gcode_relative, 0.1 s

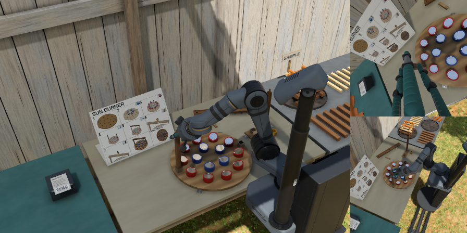R 524 297 256, 70 0 -71, 0 -100 0, 52. Base. Camera -665 893 1409, 71 -35 -62, -47 -88 -4

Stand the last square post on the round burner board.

G91 G1 X-0.1 Y-1.6 Z18.1
